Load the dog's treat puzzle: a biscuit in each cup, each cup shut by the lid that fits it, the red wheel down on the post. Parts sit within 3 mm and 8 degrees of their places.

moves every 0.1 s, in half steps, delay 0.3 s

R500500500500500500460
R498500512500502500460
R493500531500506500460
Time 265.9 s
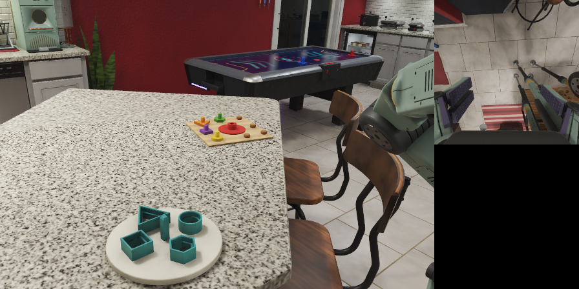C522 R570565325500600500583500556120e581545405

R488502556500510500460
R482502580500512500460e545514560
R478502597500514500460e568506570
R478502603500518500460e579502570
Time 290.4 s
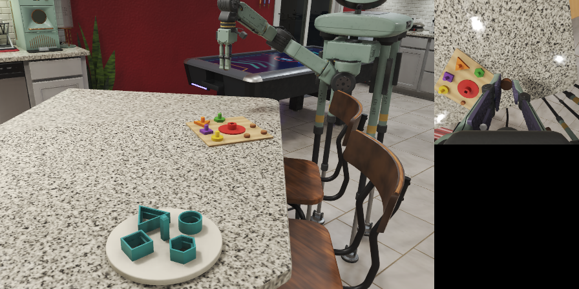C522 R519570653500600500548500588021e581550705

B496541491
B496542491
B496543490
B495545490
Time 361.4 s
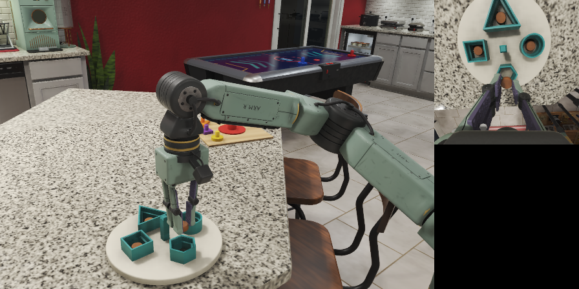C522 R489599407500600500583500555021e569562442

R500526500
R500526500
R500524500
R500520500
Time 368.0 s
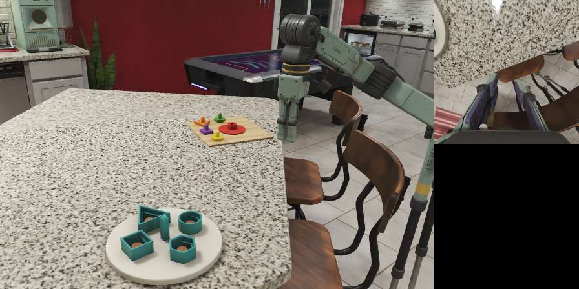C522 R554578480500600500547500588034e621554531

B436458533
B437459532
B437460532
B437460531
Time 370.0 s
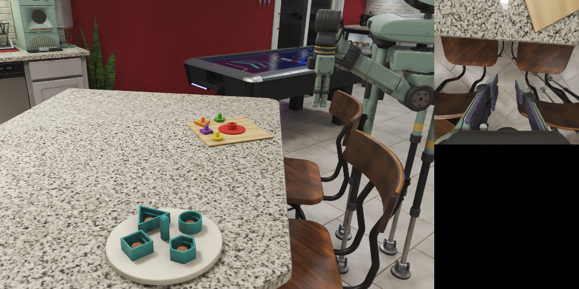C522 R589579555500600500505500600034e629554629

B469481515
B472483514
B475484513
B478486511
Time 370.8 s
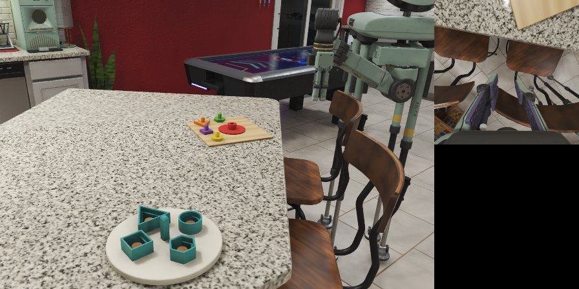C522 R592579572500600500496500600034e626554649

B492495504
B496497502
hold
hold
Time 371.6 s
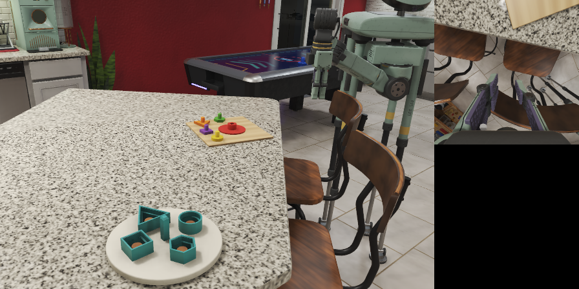C522 R593579576500600500494500600034e625554653

B499492484
B498484468
B497476453
B497471443
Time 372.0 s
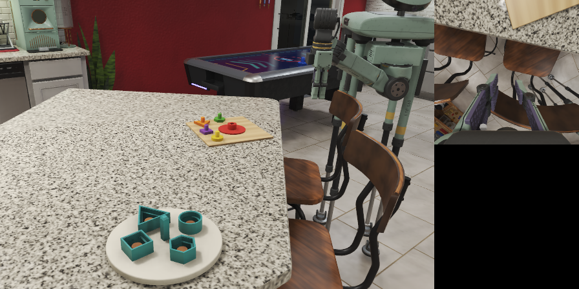C522 R593579577500600500494500600034e624554653

B496467435
B496467433
B496468436
B496472443
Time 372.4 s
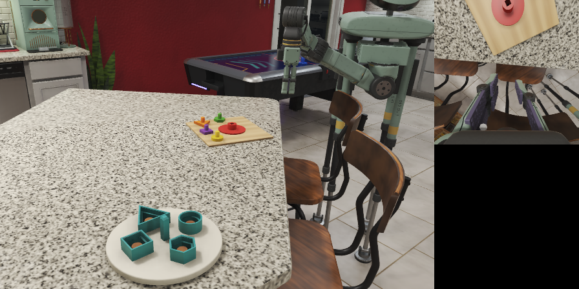C522 R560579600500600500510500600034e600554674

B497476452
B498483465
B499491482
hold
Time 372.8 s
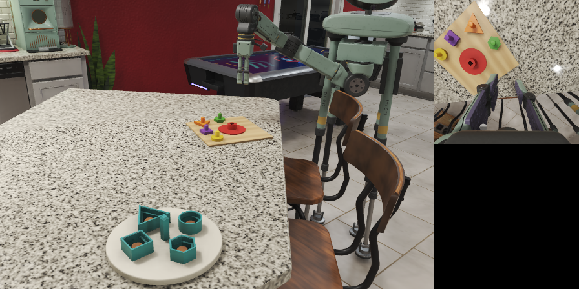C522 R526579635500600500528500596034e580554699

hold
hold
hold
hold
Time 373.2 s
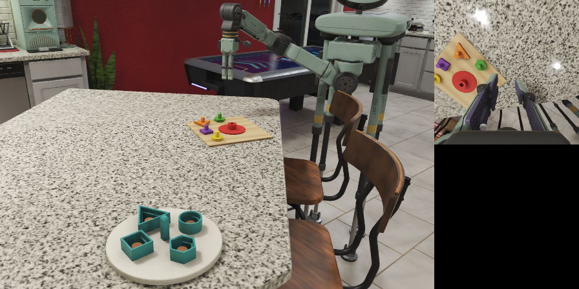C522 R519579645500600499533500594034e577554704

hold
hold
R495510487
R489522472
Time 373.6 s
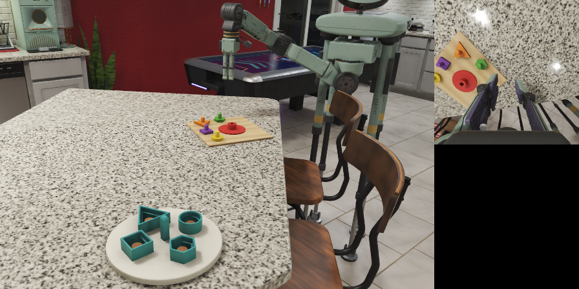C522 R519579645500600500533500595034e578554703

R480538454
R473548442
R471558432
R471564432
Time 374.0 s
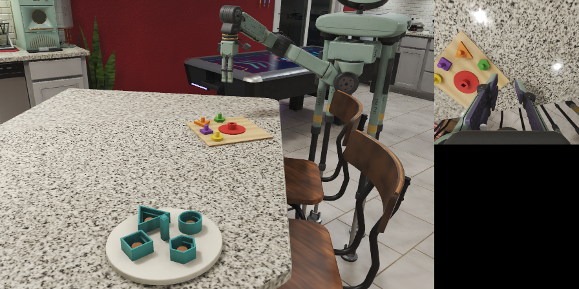C522 R517583639500600500533500595034e576557698

R475568441
R479566452
R486556471
R494540485
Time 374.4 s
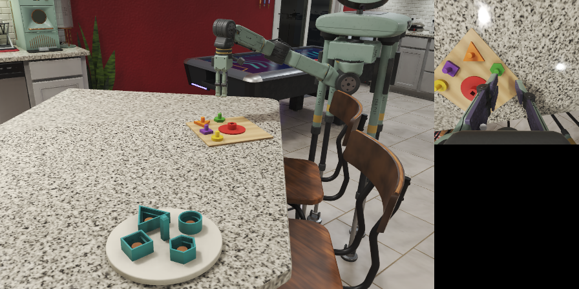C522 R511595627501600500533500595034e573561687

R499520496
R498506501
hold
hold
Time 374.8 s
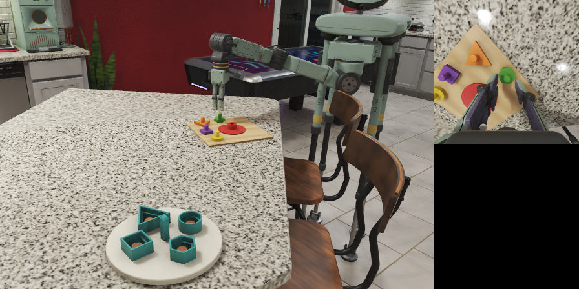C522 R509605621500600500533500595034e572568682

hold
hold
R502500499
hold
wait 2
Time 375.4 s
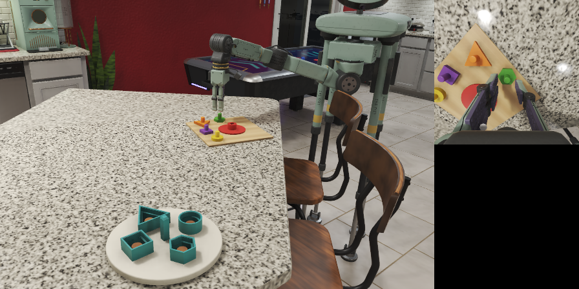C522 R509606621500600500533500595034e571568682

R502508499
R502520499
R501530502
R501534502
R500528500
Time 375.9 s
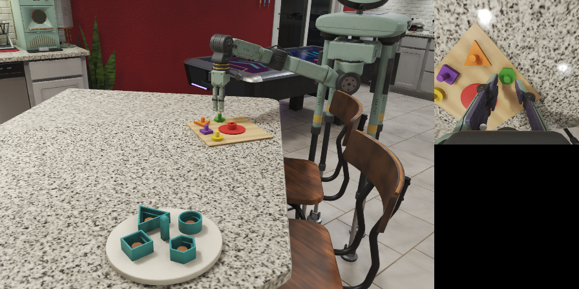C522 R510607621500600500533500595034e571569683

R500520500
R500512500
hold
hold
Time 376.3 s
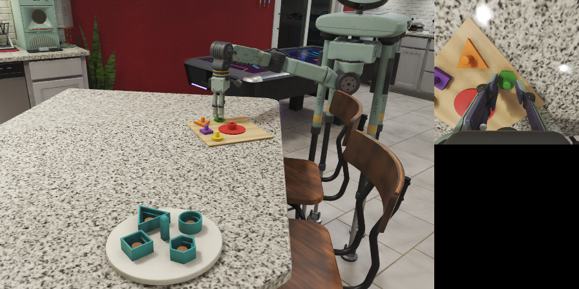C522 R510613621500600500533500595034e570571685

R500498500500500500475
hold
hold
hold
hold
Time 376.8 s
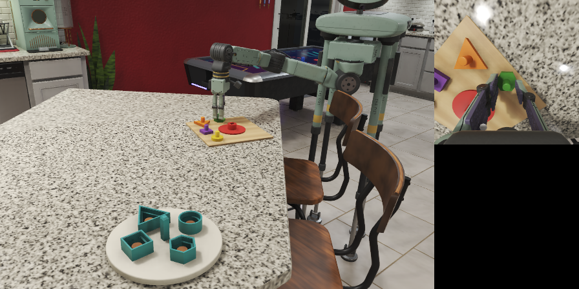C522 R509614621500600500533500595032e570572686

hold
hold
R500500500500500500494
hold
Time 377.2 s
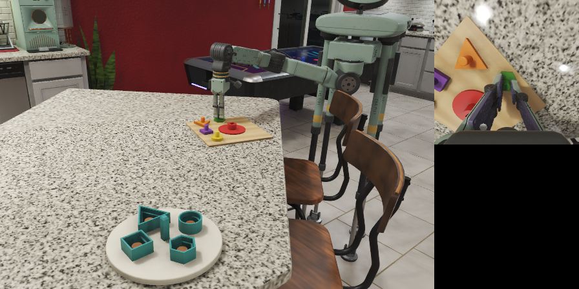C522 R509614621500600500533500595014e570572686

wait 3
R500480500
R500458500
R500430500500498500500
R500410500500496500500
R502396506500496500500
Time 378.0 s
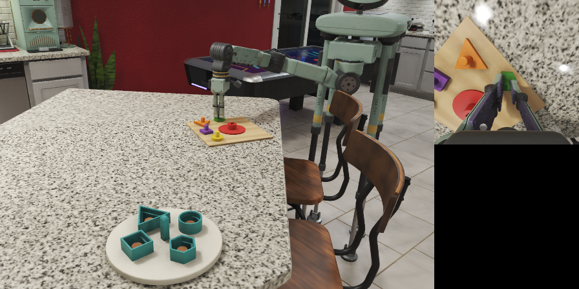C522 R509611621500600500533500595014e571570684

R508400516502496499500
R517412538502494499500
R527428563501494502500
R531456580500496500500
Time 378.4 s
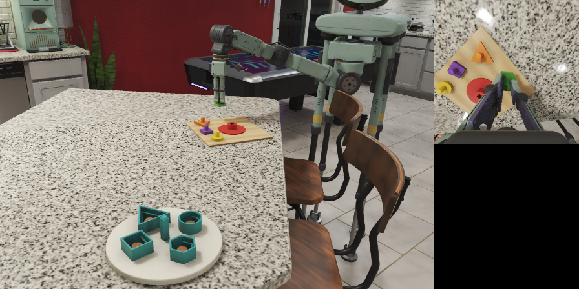C522 R510592622500600499530500595014e575560677

R534480586499496498500
R527496569
R518502547
R509504522
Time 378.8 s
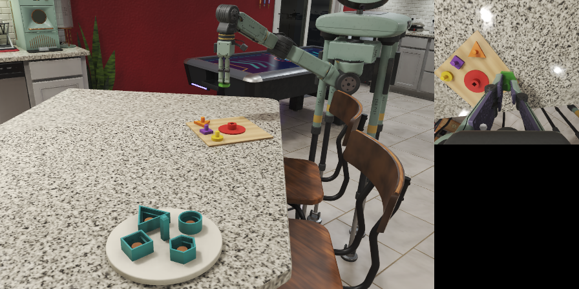C522 R515579634499600500527500596014e576555689

R503502507
hold
hold
B500502504
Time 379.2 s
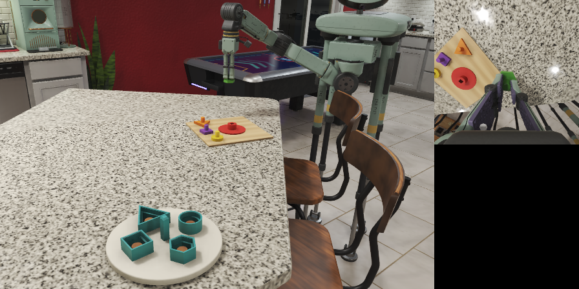C522 R519578645500600500526500597014e577554703

B501508515
B502517531
B503525546
B504531557
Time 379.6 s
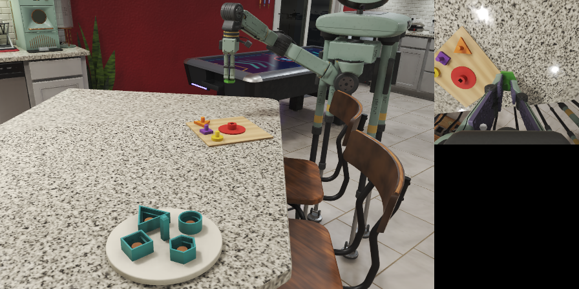C522 R521579642501600499524501597014e579555700

B504534563
B504536567
B504534565
B503530558
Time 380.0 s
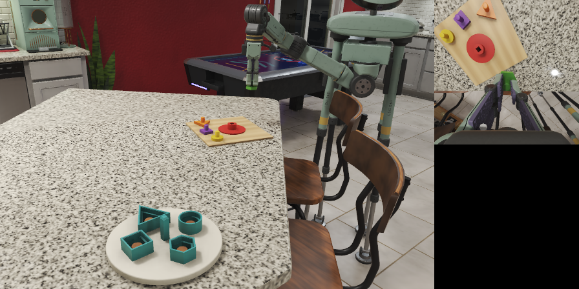C522 R549579608500600500508500600014e597554676

B503525548
B502517533
B501508516
hold
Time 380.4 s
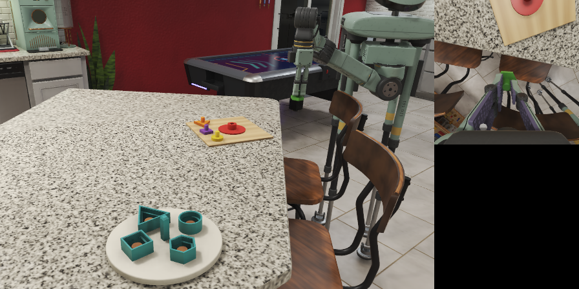C522 R586578578500600500491500600014e620554653

hold
hold
hold
hold
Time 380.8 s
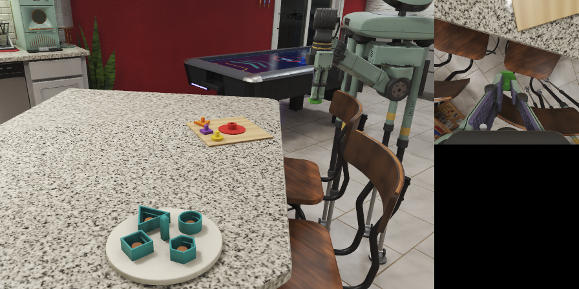C522 R592578574500600500488500599014e624554650

hold
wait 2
B503502498
B507504496
B510506495
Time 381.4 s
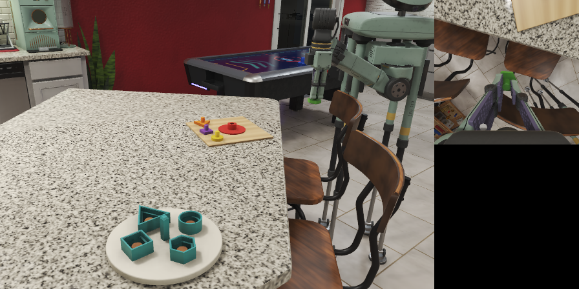C522 R592578574500600500488500599014e624554650

B513508494
B516510492
B519512490
B521513489
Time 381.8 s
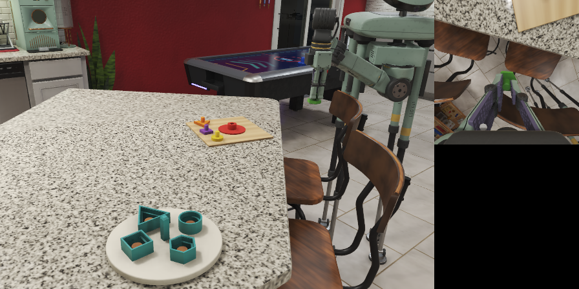C522 R591578572500600500489500599014e625554647

B525515487
B528517485
B531519484
B533520483
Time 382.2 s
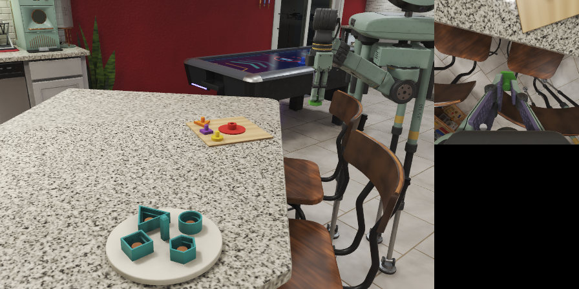C522 R591578567500600500492500600014e626554640

B537522482
B539523480
B541524479
B544526477
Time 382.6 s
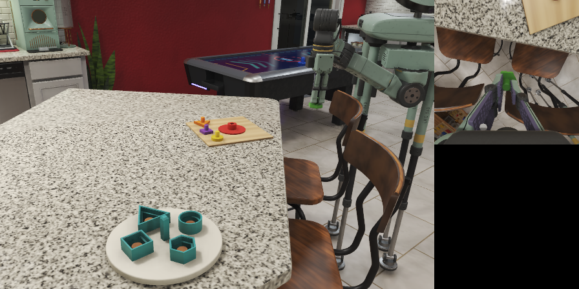C522 R589578559500600500496500600014e628554632

B546527476
B548529475
B551530474
B552531474
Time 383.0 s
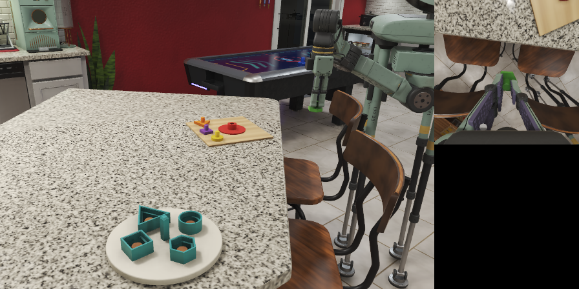C522 R586578548500600500503500600014e629554618

B554532473
B557534471
B557534471
B560535469
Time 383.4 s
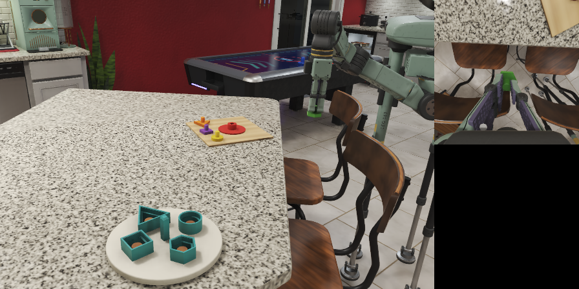C522 R581578533500600500511500599014e630554596

B560535469
B563536468
B564537467
B565538467
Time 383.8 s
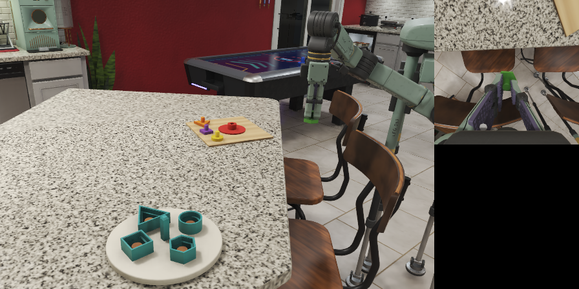C522 R575578518500600500520500598014e629554577

B565538467
B566538467
B567539466
B567539466
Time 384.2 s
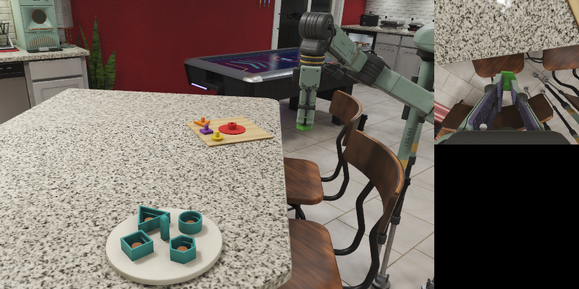C522 R566578502500600500530500595014e626554555

B565538467
B566538466
B565538466
B565538466
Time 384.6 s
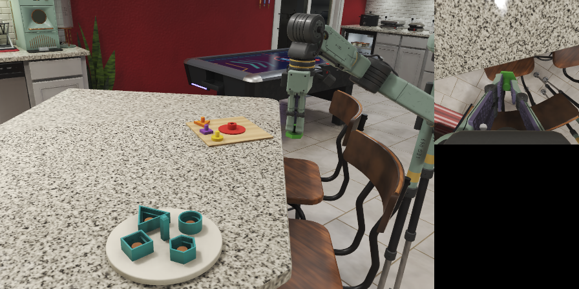C522 R555578487500600500539500592014e621554533

B566539466
B565538467
B565538467
B563537468
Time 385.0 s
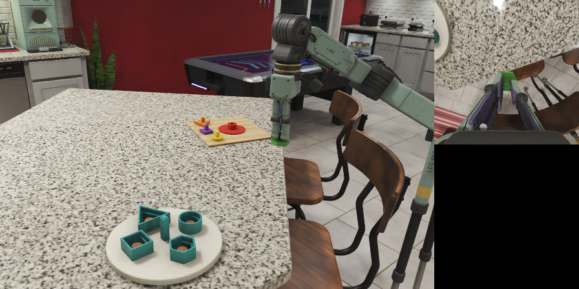C522 R543578474500600500549500587014e613554513

B561536469
B560535469
B558534470
B557533471
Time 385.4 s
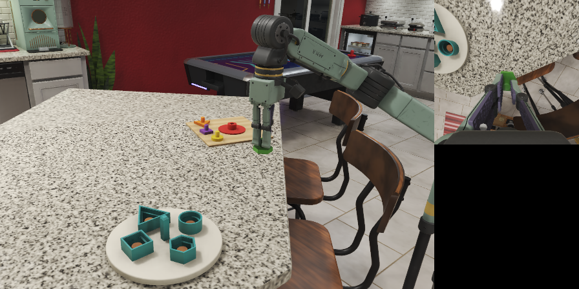C522 R530578461500600500557500582014e604554493

B555532472
B554532473
B551531474
B549529475
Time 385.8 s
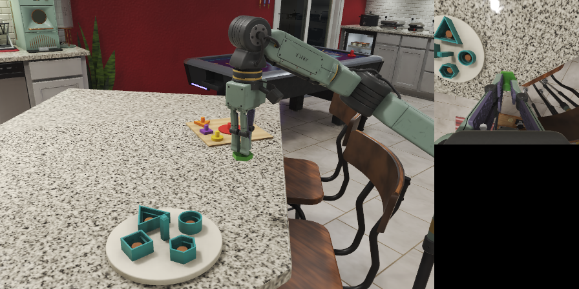C522 R519578452500600500563500577014e596554481

B548528475
B546527476
B543526478
B541525479
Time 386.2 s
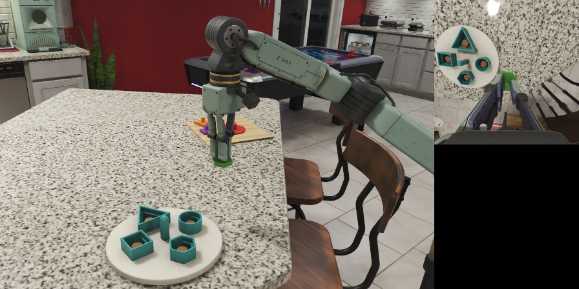C522 R506578443500600500570500571014e584554463

B538523481
B535521482
B532519484
B530518484
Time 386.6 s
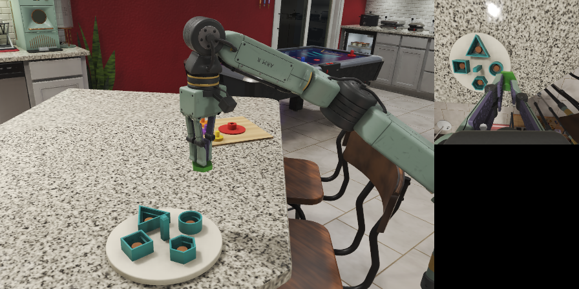C522 R496578438500600500574500567014e577554455

B526516486
B523514488
B520513490
B517511491
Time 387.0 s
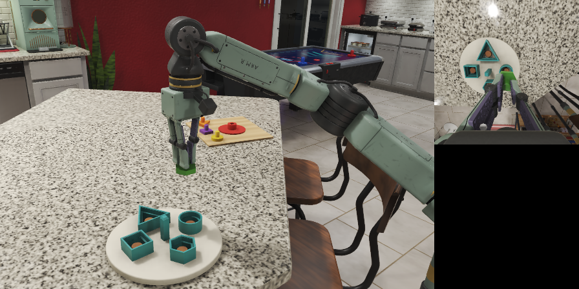C522 R488578434500600500578500563014e569554447

B514509493
B512507494
B508505496
B505503497
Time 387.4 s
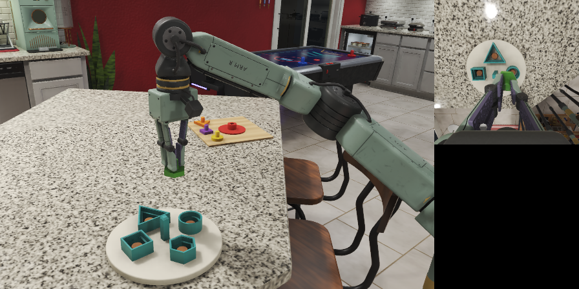C522 R482578431500600500580500560014e564554441

hold
hold
hold
hold
